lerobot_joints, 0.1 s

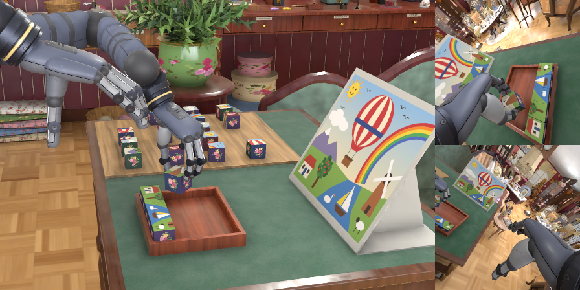R joints 77 60 -39 134 74 -92 47, 444 -195 314, 20 6 -98, 93 32 21, 96, tips 15 -12 123, 21 106 124, 4 106 125, -13 107 122, -28 104 102. L joints 87 59 -95 122 60 -56 44, 500 175 100, -1 1 -100, -89 45 1, 36, tips 16 -19 124, 24 -70 126, 7 -70 125, -10 -43 56, -22 -42 50. Torso joints 597. Camera 670 -951 578, -8 93 -35, 100 9 2
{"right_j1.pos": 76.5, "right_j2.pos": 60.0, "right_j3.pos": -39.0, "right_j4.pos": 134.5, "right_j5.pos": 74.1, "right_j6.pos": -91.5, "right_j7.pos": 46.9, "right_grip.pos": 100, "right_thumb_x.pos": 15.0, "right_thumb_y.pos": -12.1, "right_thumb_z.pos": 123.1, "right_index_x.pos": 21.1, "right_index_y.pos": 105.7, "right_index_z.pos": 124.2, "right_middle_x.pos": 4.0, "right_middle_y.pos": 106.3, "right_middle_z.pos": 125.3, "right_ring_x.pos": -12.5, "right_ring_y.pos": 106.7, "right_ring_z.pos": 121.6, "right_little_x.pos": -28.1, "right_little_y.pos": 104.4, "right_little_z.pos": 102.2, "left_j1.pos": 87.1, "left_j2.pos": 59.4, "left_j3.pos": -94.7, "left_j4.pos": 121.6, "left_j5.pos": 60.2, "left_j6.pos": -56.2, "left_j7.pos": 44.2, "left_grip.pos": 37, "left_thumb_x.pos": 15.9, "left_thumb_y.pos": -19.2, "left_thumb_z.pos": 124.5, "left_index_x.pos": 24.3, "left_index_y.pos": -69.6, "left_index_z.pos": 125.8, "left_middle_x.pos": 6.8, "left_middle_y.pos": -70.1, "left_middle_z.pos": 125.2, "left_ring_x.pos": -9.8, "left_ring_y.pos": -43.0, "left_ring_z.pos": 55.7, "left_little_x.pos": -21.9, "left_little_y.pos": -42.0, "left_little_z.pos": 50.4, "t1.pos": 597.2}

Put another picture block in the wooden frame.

{"right_j1.pos": 76.5, "right_j2.pos": 60.0, "right_j3.pos": -39.0, "right_j4.pos": 134.5, "right_j5.pos": 74.2, "right_j6.pos": -91.5, "right_j7.pos": 46.9, "right_grip.pos": 100, "right_thumb_x.pos": 14.9, "right_thumb_y.pos": -12.0, "right_thumb_z.pos": 123.1, "right_index_x.pos": 21.1, "right_index_y.pos": 105.6, "right_index_z.pos": 124.3, "right_middle_x.pos": 3.9, "right_middle_y.pos": 106.3, "right_middle_z.pos": 125.3, "right_ring_x.pos": -12.6, "right_ring_y.pos": 106.7, "right_ring_z.pos": 121.6, "right_little_x.pos": -28.2, "right_little_y.pos": 104.3, "right_little_z.pos": 102.2, "left_j1.pos": 88.4, "left_j2.pos": 52.2, "left_j3.pos": -95.7, "left_j4.pos": 114.1, "left_j5.pos": 73.0, "left_j6.pos": -49.0, "left_j7.pos": 22.5, "left_grip.pos": 22, "left_thumb_x.pos": 17.2, "left_thumb_y.pos": -31.3, "left_thumb_z.pos": 122.5, "left_index_x.pos": 23.5, "left_index_y.pos": -63.2, "left_index_z.pos": 124.6, "left_middle_x.pos": 6.5, "left_middle_y.pos": -64.7, "left_middle_z.pos": 123.5, "left_ring_x.pos": -10.0, "left_ring_y.pos": -42.4, "left_ring_z.pos": 56.0, "left_little_x.pos": -21.6, "left_little_y.pos": -42.1, "left_little_z.pos": 50.3, "t1.pos": 596.8}
